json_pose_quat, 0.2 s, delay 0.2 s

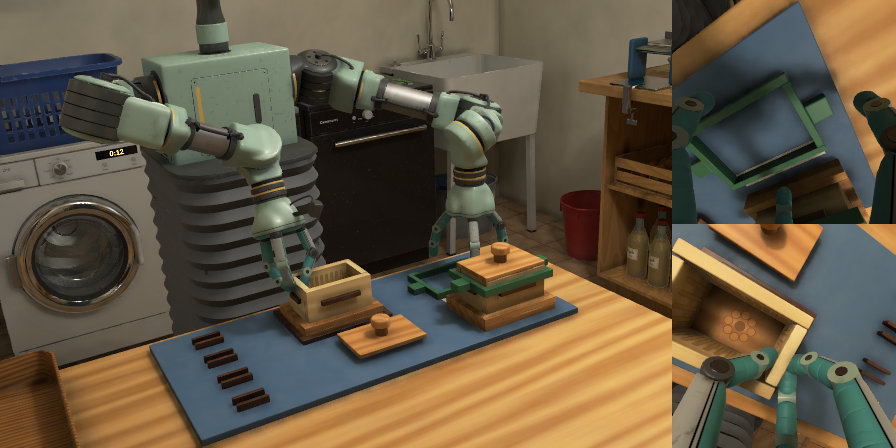R 460 -46 90, 37 4 -93, 1 -100 -3, 6, tips 0 -15 147, 5 7 144, -6 7 144. L 479 315 53, 0 0 -100, 0 100 0, 140, tips 0 78 147, 67 -39 147, -68 -39 147. Base. Camera 1539 -467 622, -85 40 -35, 45 89 -8
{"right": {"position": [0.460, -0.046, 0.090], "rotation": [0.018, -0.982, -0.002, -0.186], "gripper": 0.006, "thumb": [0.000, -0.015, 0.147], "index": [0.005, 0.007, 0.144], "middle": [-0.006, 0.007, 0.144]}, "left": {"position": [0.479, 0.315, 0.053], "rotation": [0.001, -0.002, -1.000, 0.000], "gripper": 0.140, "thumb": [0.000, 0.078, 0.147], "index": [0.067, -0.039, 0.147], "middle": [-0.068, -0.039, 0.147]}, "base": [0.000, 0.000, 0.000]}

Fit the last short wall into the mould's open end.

{"right": {"position": [0.460, -0.046, 0.091], "gripper": 0.011, "thumb": [0.000, -0.017, 0.147], "index": [0.007, 0.009, 0.144], "middle": [-0.009, 0.009, 0.144]}, "left": {"position": [0.479, 0.314, 0.030], "gripper": 0.126, "thumb": [0.000, 0.072, 0.147], "index": [0.060, -0.035, 0.147], "middle": [-0.062, -0.036, 0.147]}}
